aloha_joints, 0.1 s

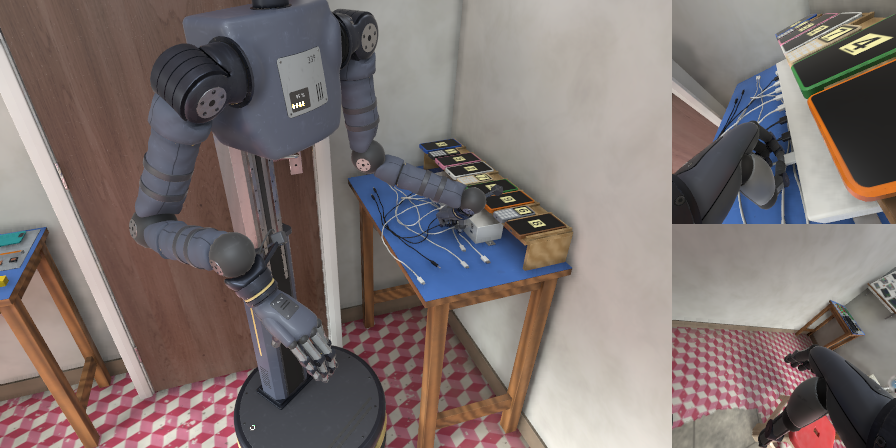R joints -28 13 17 131 29 -71 -14, 339 -303 209, 0 0 -100, 99 17 0, 96, tips 15 -12 123, 21 106 124, 4 106 125, -13 107 122, -28 104 102. L joints -2 8 17 73 -27 -96 140, 270 474 14, 4 21 -98, 89 -45 -5, 0, tips 14 -44 105, 19 -50 107, 7 -45 62, -10 -43 56, -22 -42 51. Torso joints 927. Base. Camera 752 -673 830, -55 64 -54, 78 62 -5
[-0.040, 0.136, 0.304, 1.282, -0.471, -1.676, 2.450, 0.00, 0.014, -0.044, 0.105, 0.019, -0.050, 0.107, 0.007, -0.045, 0.062, -0.010, -0.043, 0.056, -0.022, -0.042, 0.051, -0.481, 0.231, 0.297, 2.294, 0.498, -1.233, -0.241, 1.00, 0.015, -0.012, 0.123, 0.021, 0.106, 0.124, 0.004, 0.106, 0.125, -0.013, 0.107, 0.122, -0.028, 0.104, 0.102, 0.927, 0.000, 0.000, 0.000]

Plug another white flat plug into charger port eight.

[-0.011, 0.155, 0.311, 1.248, -0.470, -1.663, 2.444, 0.00, 0.023, -0.069, 0.081, 0.027, -0.024, 0.081, 0.007, -0.045, 0.062, -0.011, -0.043, 0.056, -0.021, -0.041, 0.051, -0.472, 0.228, 0.286, 2.294, 0.484, -1.240, -0.236, 1.00, 0.015, -0.012, 0.123, 0.021, 0.106, 0.124, 0.004, 0.106, 0.125, -0.013, 0.107, 0.122, -0.028, 0.104, 0.102, 0.927, 0.000, 0.000, 0.000]
